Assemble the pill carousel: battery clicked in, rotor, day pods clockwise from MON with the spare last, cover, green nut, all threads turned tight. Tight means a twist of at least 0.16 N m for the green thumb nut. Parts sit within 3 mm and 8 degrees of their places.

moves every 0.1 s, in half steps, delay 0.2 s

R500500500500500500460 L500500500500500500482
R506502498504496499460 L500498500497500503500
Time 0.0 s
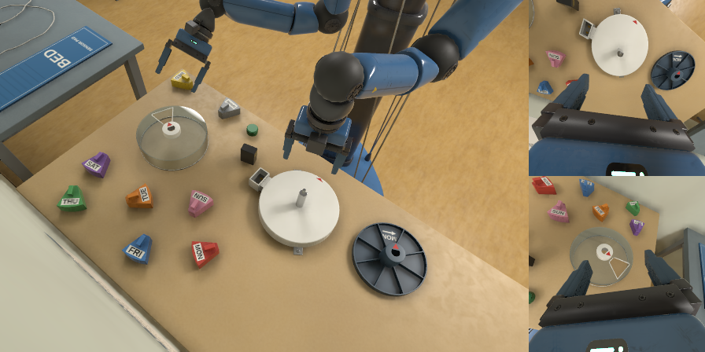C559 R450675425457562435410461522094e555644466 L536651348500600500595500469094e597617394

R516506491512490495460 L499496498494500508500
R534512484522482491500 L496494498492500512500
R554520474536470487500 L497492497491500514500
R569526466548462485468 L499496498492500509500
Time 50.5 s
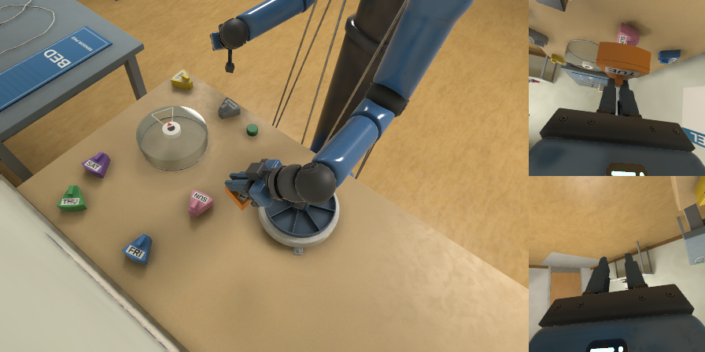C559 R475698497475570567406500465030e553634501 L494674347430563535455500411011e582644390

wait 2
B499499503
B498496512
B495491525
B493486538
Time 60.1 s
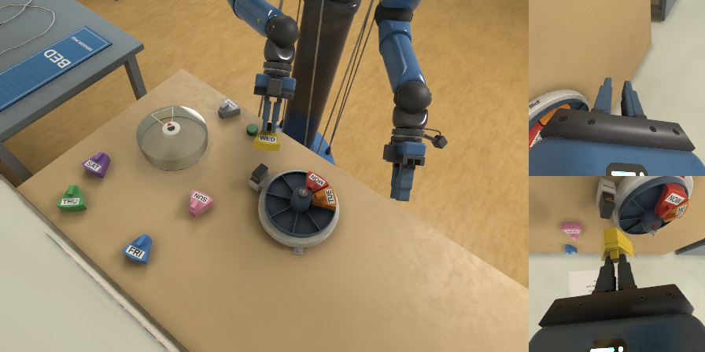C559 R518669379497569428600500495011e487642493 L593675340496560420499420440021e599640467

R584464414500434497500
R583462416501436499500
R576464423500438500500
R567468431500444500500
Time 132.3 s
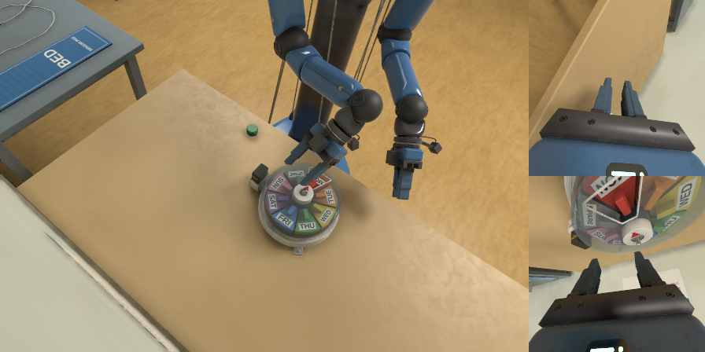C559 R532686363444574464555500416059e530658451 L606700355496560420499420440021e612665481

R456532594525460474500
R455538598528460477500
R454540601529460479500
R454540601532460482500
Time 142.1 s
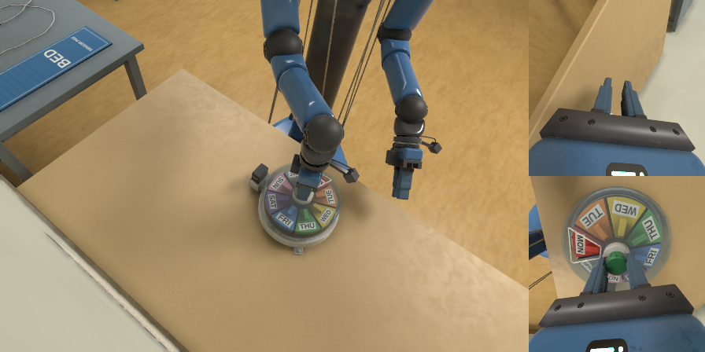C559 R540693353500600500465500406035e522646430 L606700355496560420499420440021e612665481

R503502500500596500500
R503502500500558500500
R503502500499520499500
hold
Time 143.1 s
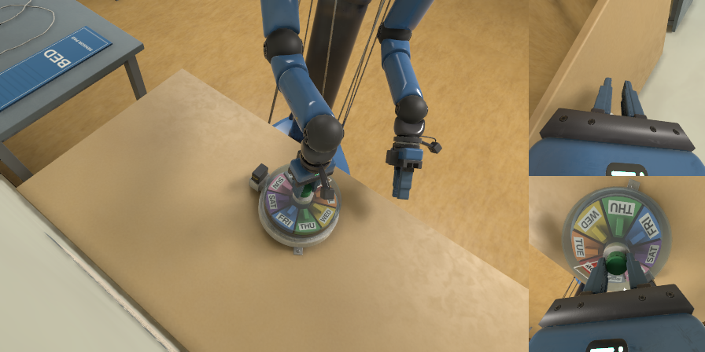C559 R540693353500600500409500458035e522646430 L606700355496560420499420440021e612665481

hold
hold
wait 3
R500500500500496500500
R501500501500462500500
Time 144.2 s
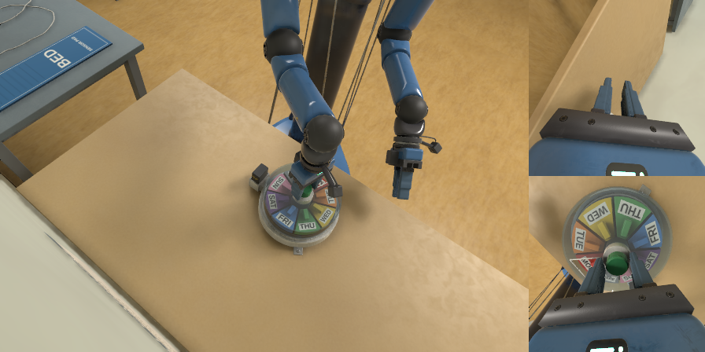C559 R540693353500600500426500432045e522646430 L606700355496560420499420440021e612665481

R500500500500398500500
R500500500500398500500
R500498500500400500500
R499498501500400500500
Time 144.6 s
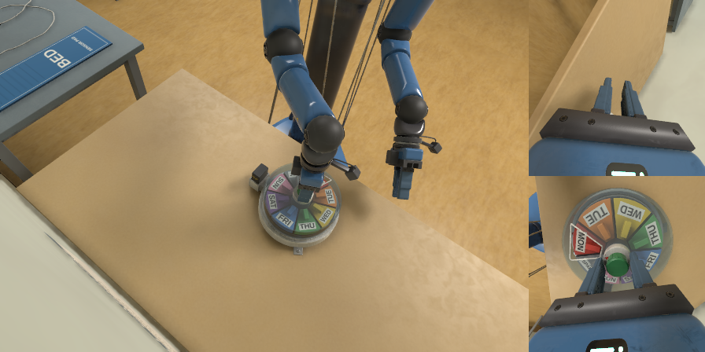C559 R540693353500600500495500400045e522646430 L606700355496560420499420440021e612665481

R499500501500398500500
R500500500500398500500
R500500500500400500500
R500500500501400501500
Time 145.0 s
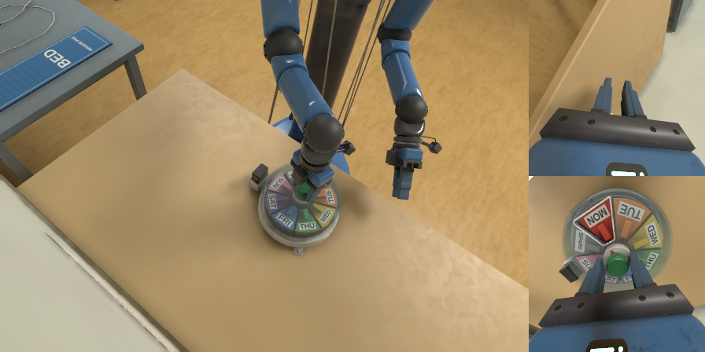C559 R540693353500600500566500425045e522646431 L606700355496560420499420440021e612665481

R500500500501400501500
R501498501500400500500
R500498500500398500500
R500500500500398500500
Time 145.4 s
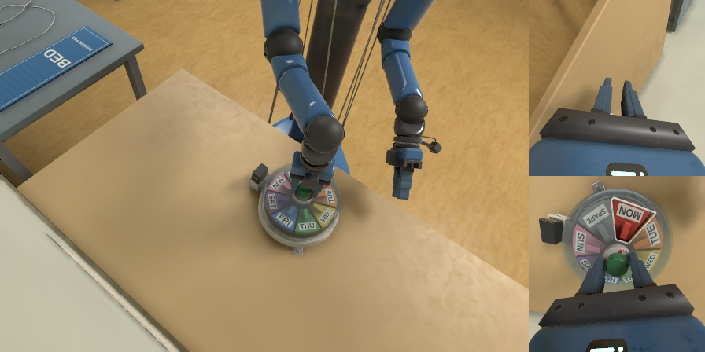C559 R540693353499600500600501493045e522646430 L606700355496560420499420440021e612665481

R500500500500400500500
R500500500500400500500
R500500500500398500500
R500500500500398500500
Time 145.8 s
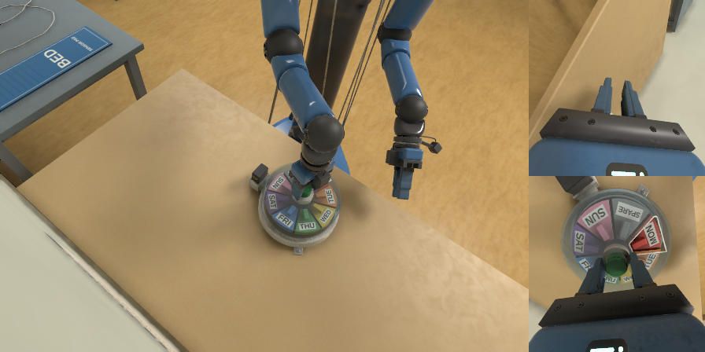C559 R540693353500600500576500565045e522646430 L606700355496560420499420440021e612665481

R500498500500400500500
R500498500500400500500
R500500500500400500500
R501500501500398500500
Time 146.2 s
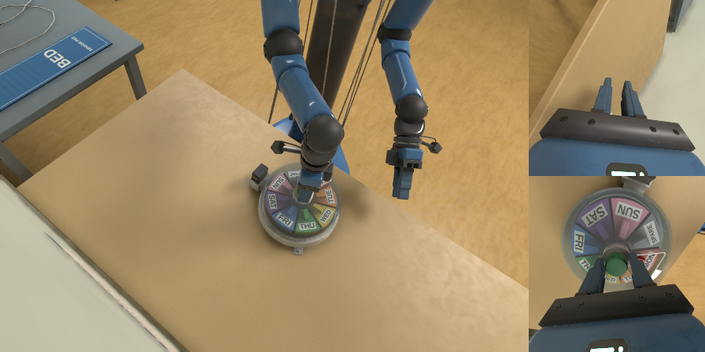C559 R540693353500600500508500600045e522646430 L606700355496560420499420440021e612665481

R501498501500398500500
R499500501500400500500
R500500500500400500500
R500500500500400500500
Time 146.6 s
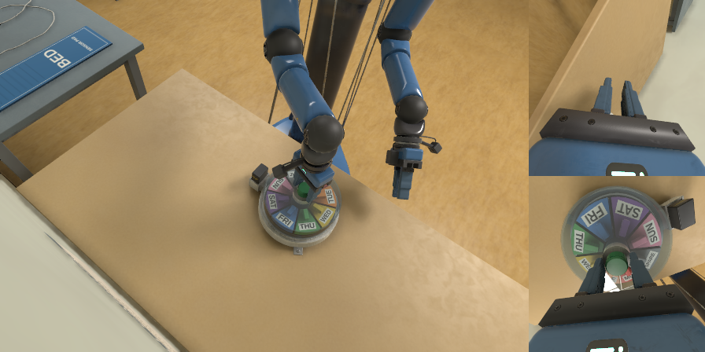C559 R540693353500600500435500576045e522646430 L606700355496560420499420440021e612665481

R500498500500402500500
R500500500500434500500
R500500500500474500500
hold
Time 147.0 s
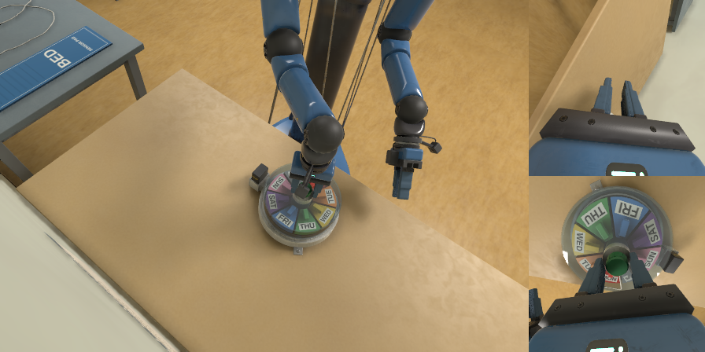C559 R540693353500600500401500510045e522646430 L606700355496560420499420440021e612665481

R500498500499500499460
R500498500499502499460
R499500501500502500460
hold
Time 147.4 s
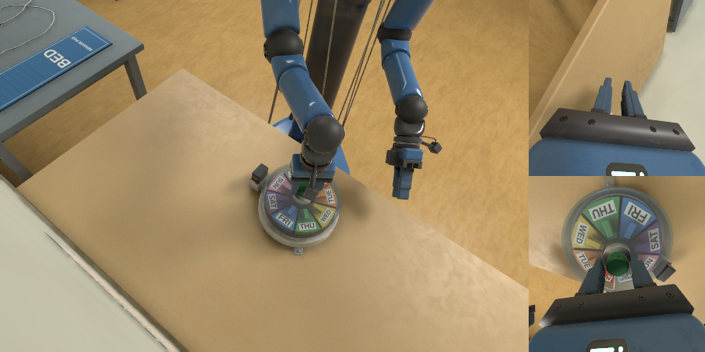C559 R540693353500600500400500498045e522646430 L606700355496560420499420440021e612665481

hold
R501500501500500500465
R501500501500502500500
R501500501500534500500
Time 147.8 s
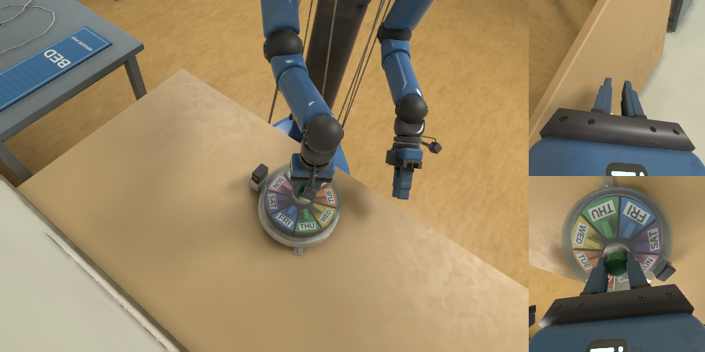C559 R540693353500600500400500499034e522646430 L606700355496560420499420440021e612665481

R501500501500576500500
R500500500500596500500
R500500500500600500500
R500500500500600500500
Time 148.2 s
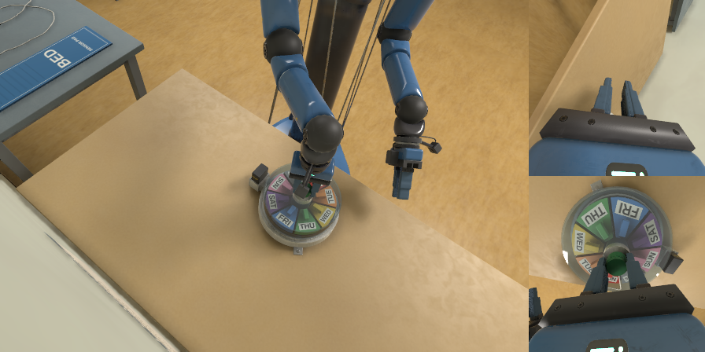C559 R540693353500600500404500528034e522646431 L606700355496560420499420440021e612665481

R500500500500602500500
R500500500500602500500
R500500500500600500500
R500500503500600500500
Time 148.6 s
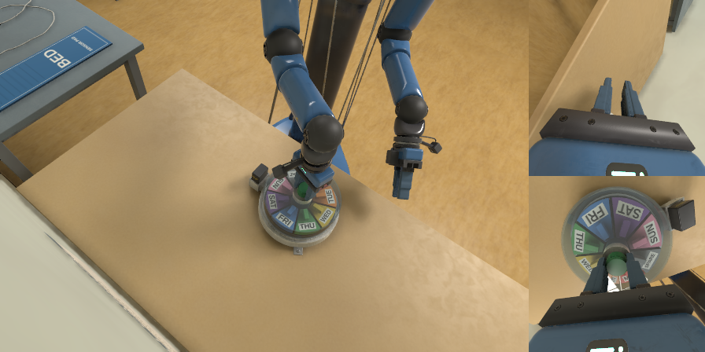C559 R540693353500600500451500587034e522646431 L606700355496560420499420440021e612665481

R500500503500602500500
R500500503500602500500
R500500503500600500500
R500500503500602500500
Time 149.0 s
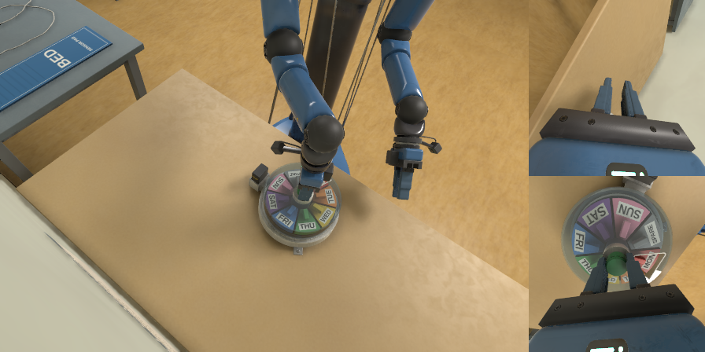C559 R540693353500600499526501597034e522646431 L606700355496561420499420439021e612665481

R500500503500602500500
R500500503500600500500
R500500503500600500500
R501500504500602500500
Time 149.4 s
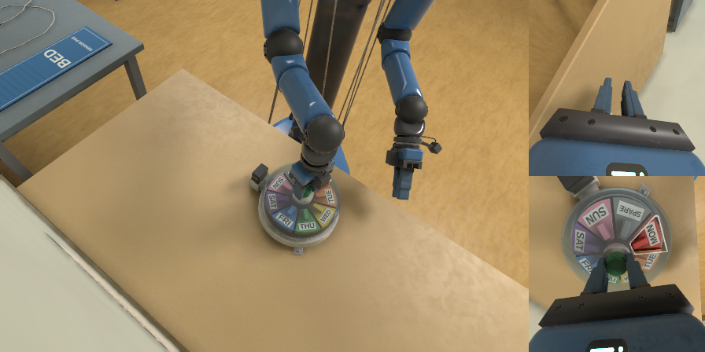C559 R540693353500600500586501550034e522646430 L606700355496560420499420439021e612665481

R501500504500602500500
R501500504500600500500
R501500504500600500500
R501500504500600500500
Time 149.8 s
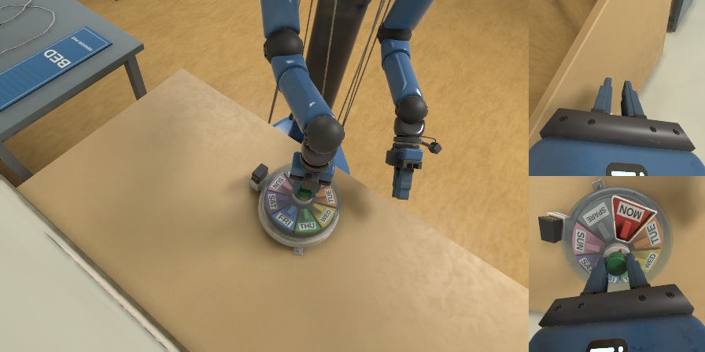C559 R540693353499600500597500475034e522646430 L606700355496561420499420439021e612665481

R503500503500602500500
R503500503500602500500
R503500503500600500500
R503500503500600500500
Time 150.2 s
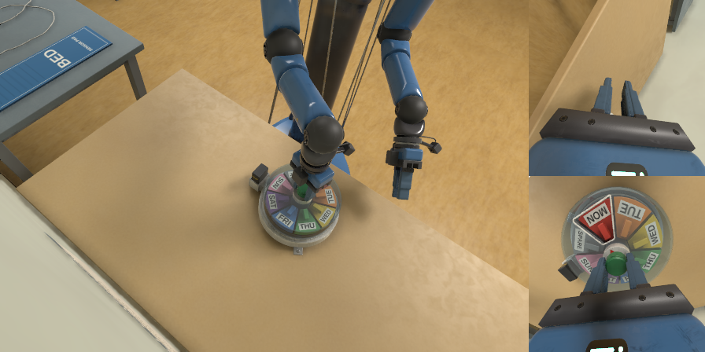C559 R540693353499600500551501414034e522646430 L606700355496560420499420440021e612665481

R503500503500600500500
R503500503500600500500
R503500503500602500500
R504500502500602500500
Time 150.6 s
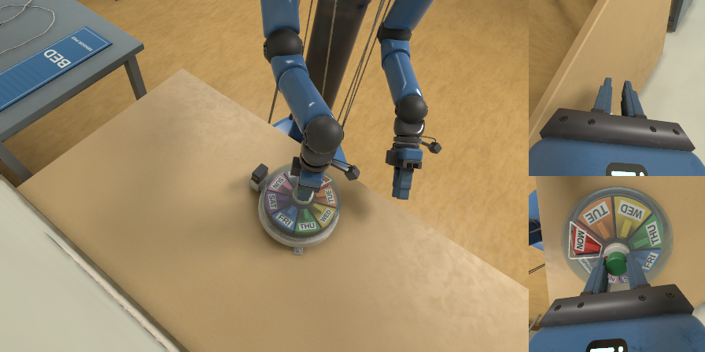C559 R540693353500600501477500403034e522646430 L606700355496560420499420440021e612665481

R503500500500598500500
R503500500500566500500
hold
R503500500500504500500
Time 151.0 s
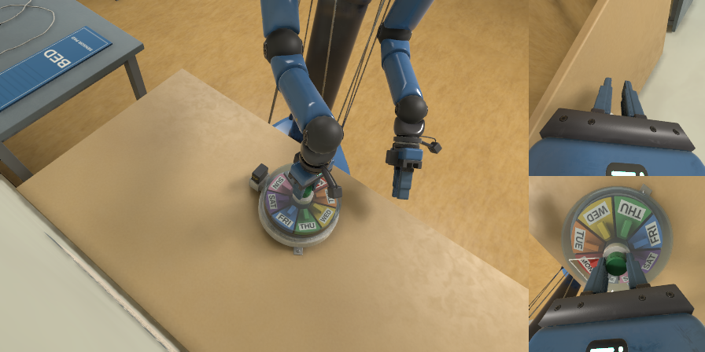C559 R540693353500600501416500446034e522646430 L606700355496560420499420440021e612665481

hold
R503500500500500500511
hold
hold
hold
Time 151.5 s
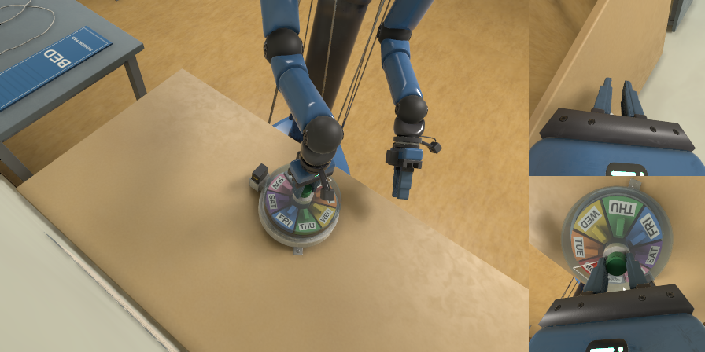C559 R540693353500600501410500457034e522646430 L606700355496560420499420440021e612665481

hold
hold
R500498500500496500500
R499498501499464499500
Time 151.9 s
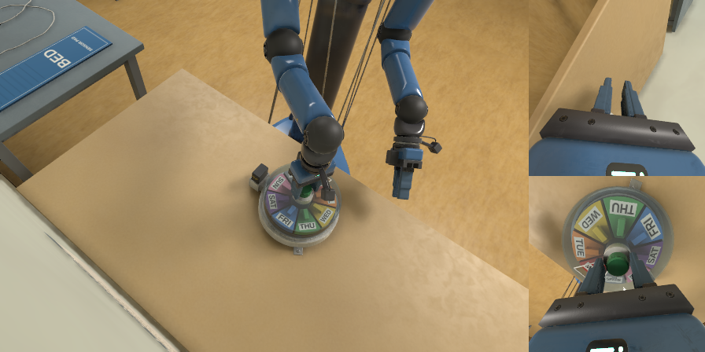C559 R540693353500600501410500456045e522646430 L606700355496560420499420440021e612665481

R499500501499424499500
R500500500500404500500
R500500500500400500500
R500498500500400500500
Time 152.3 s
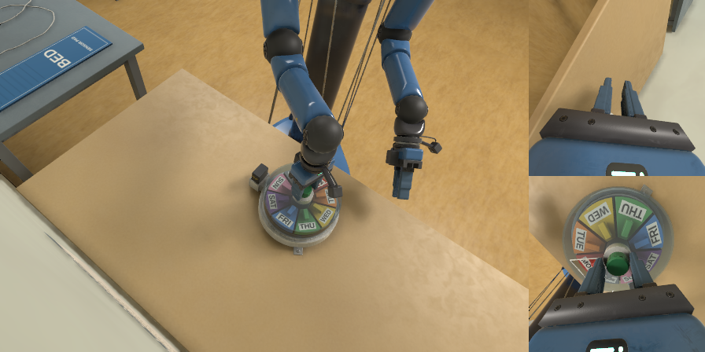C559 R540693353501600500427501432045e522646430 L606700355496560420499420440021e612665481

R500500500499400499500
R500500500499400499500
R499500501500398500500
R500498500500398500500
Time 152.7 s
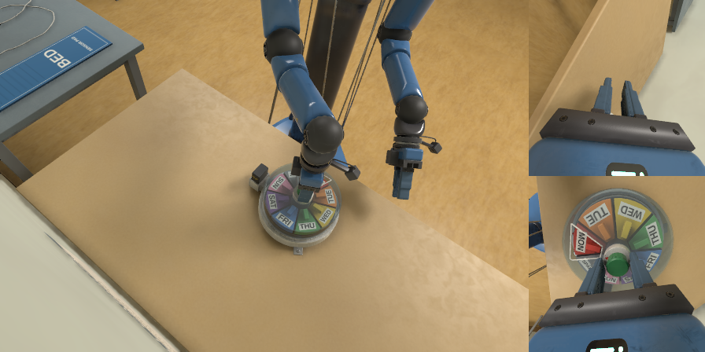C559 R540693353501600500495500400045e522646430 L606700355496560420499420440021e612665481

R500498500500400500500
R500500500500400500500
R500500500500400500500
R500500500500400500500
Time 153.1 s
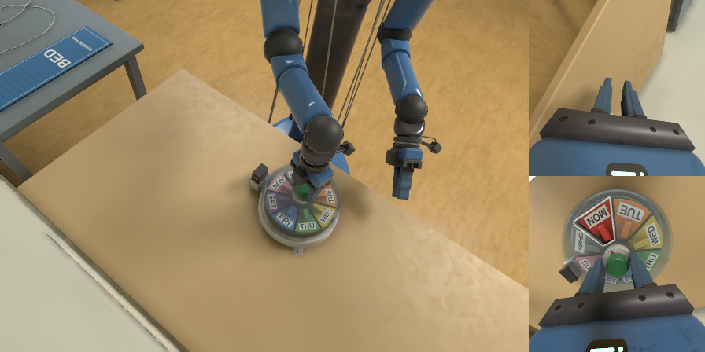C559 R540693353500600501566500425045e522646430 L606700355496560420499420440021e612665481

R500500500501398499500
R501498501501398499500
R499498501500400500500
R499500501500400500500
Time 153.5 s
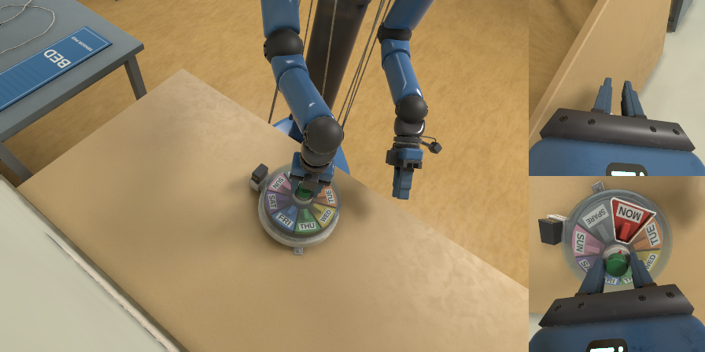C559 R540693353500600501600500494045e522645430 L606700355496560420499420440021e612665481

R500500500499400499500
R500500500499400499500
R500500500500398500500
R500498500500398500500
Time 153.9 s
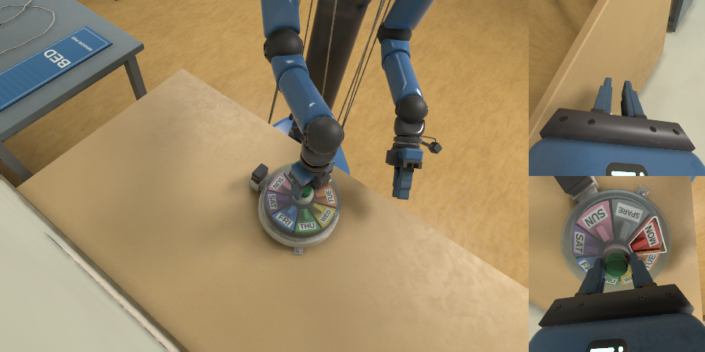C559 R540693353500600501576499565045e522646430 L606700355496560420499420440021e612665481

R500498500500400500500
R500500500500400500500
R501500501500400500500
R501500501499400499500
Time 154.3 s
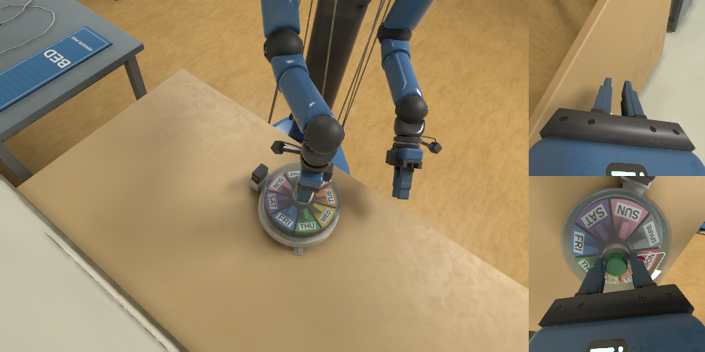C559 R540693353500600501508499600045e522646430 L606700355496560420499420440021e612665481

R500500500499398499500
R500500500500400500500
R500498500500400500500
R500498500500398500500
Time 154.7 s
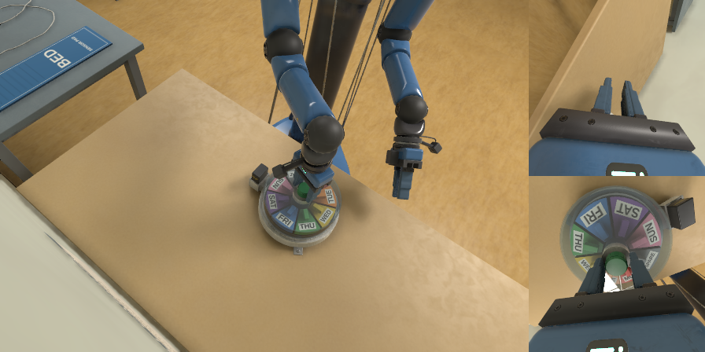C559 R540693353500600500436500577045e522646430 L606700355496560420499420440021e612665481

R500500500500402500500
R500500500500434500500
hold
R500500500500496500500
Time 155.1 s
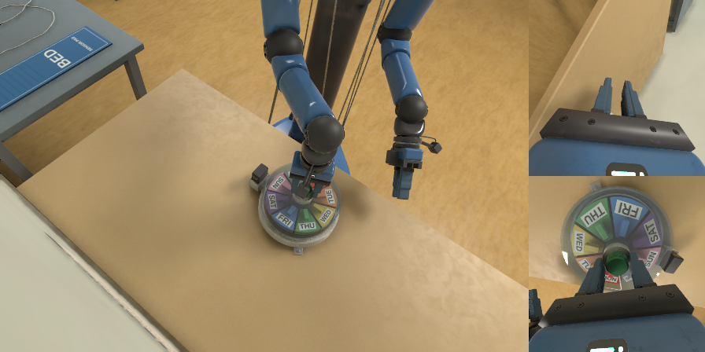C559 R540693353500600500401500511045e522646430 L606700355496560420499420440021e612665481

R500500500500500500460
R500500500500500500460
R500498500500500500460
hold
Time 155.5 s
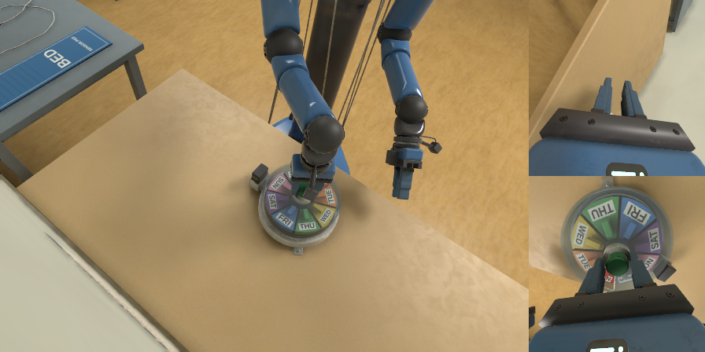C559 R540693353500600500400500499045e522646430 L606700355496560420499420440021e612665481

R499500501500500500460
R501500501500500500490
R501500501500504500490
R501500501500536500490
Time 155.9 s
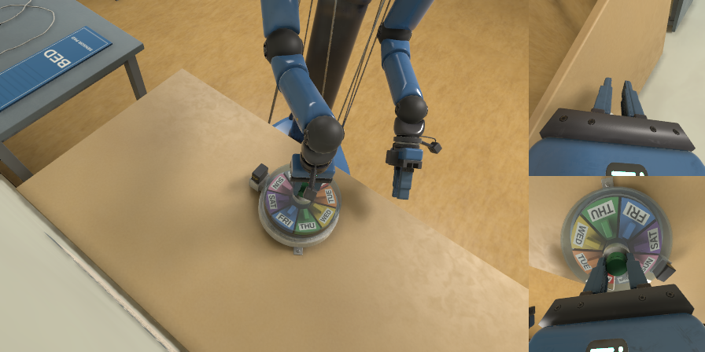C559 R540693353500600500400500499035e522646430 L606700355496560420499420440021e612665481

R501500501500576500500
R501500501500596500500
R501500501500600500500
R501500501500600500500
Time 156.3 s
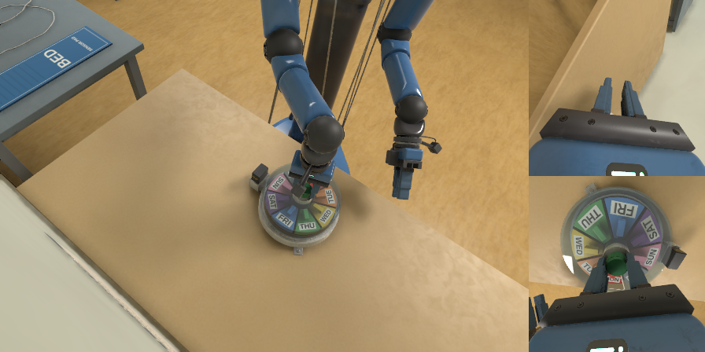C559 R540693353500600500407500537035e522646430 L606700355496560420499420440021e612665481

R501500501500600500500
R501500501500600500500
R500500503501602501500
R500500503501602501500
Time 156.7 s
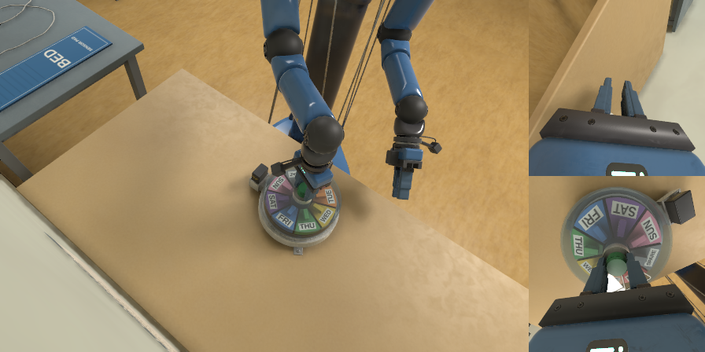C559 R540693353500600500460500591035e522646430 L606700355496560420499420440021e612665481

R500500503501602501500
R500500503501600501500
R500500503501600501500
R500500503501602501500
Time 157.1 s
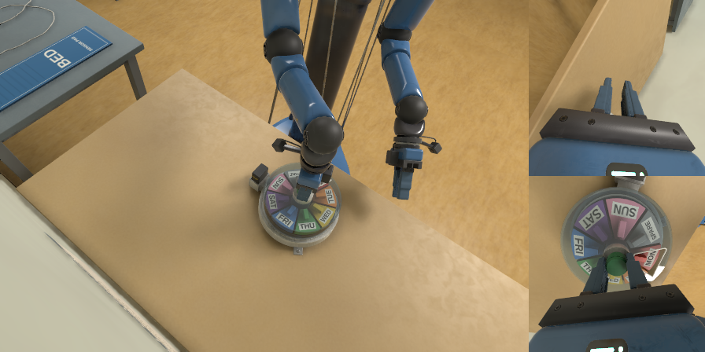C559 R540693353500600500536499593035e522646430 L606700355496560420499420440021e612665481

R500500503501602501500
R501500504501602501500
R501500504501600501500
R501500504503600500500
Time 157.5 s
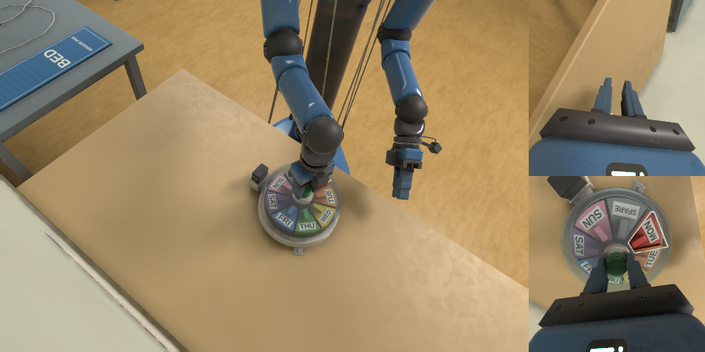C559 R540693353500600500591500541035e522646430 L606700355496560420499420439021e612665481

R501500504503602500500
R501500504501602501500
R501500504501600501500
R501500504503600500500
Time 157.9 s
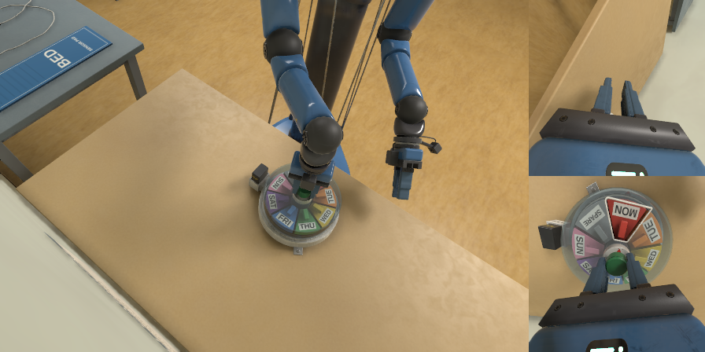C559 R540693353500600500594500465035e522646430 L606700355496560420499420439021e612665481

R503500503503602500500
R503500503501602501500
R503500503501600501500
R503500503503600500500
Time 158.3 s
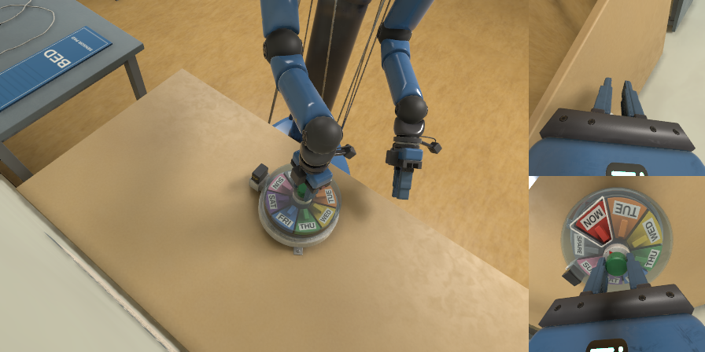C559 R540693353501600500542500409035e522646430 L606700355496560420499420440021e612665481

R503500503503602500500
R503500503501600501500
R503500503500600500500
R501500501501602499500
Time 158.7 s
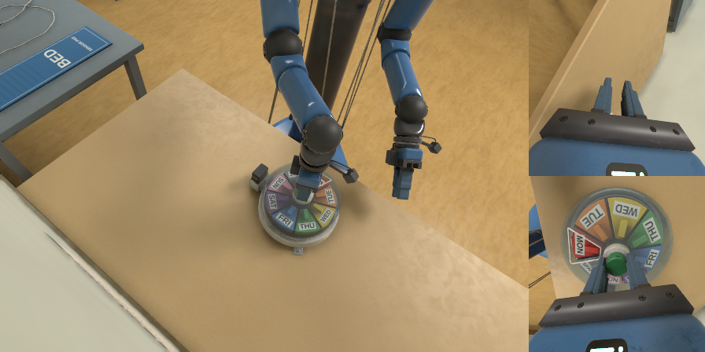C559 R540694353500600500466500406035e522646430 L606700355496560420499420440021e612665481

R501500501501598499500
R501500501500566500500
hold
R501500501501504499500
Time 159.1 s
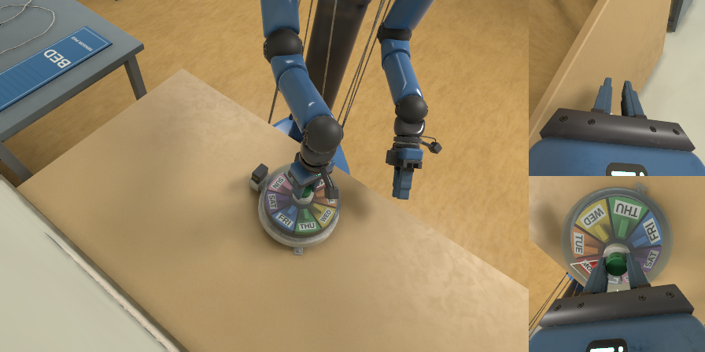C559 R540694353500600500412500452035e522646431 L606700355496560420499420440021e612665481

hold
R501500501500500500510
hold
hold
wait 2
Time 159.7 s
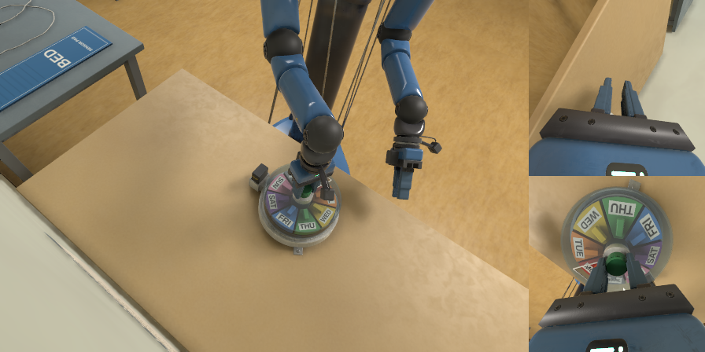C559 R540694353500600500410500457035e522646431 L606700355496560420499420440021e612665481

hold
R500498500500498500500
R500498500500466500500
R500500500500428500500
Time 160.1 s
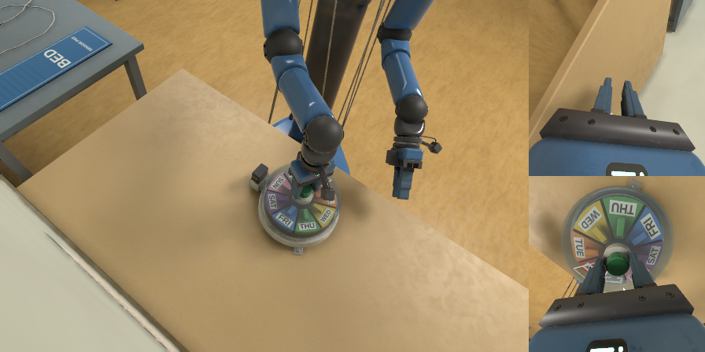C559 R540694353500600500410500457045e522646431 L606700355496560420499420440021e612665481

R500500500500410500500
R500500500500406500500
R500498500500404500500
R500498500500404500500
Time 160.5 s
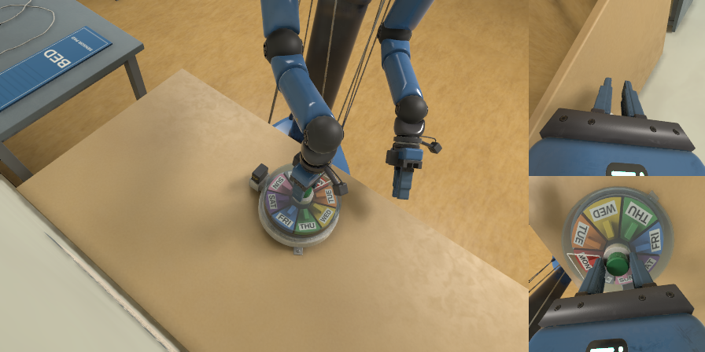C559 R540694353500600500438500421045e522646431 L606700355496560420499420440021e612665481

R500500500500406500500
R500500500500406500500
R500500500500404500500
R500500500500404500500
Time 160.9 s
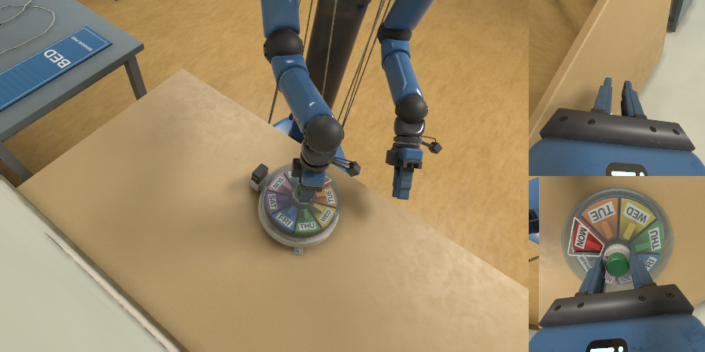C559 R540694353500600500507500400045e522646430 L606700355496560420499420440021e612665481

R500500500500404500500
R500498500500404500500
R500498500500404500500
R500500500500408500500
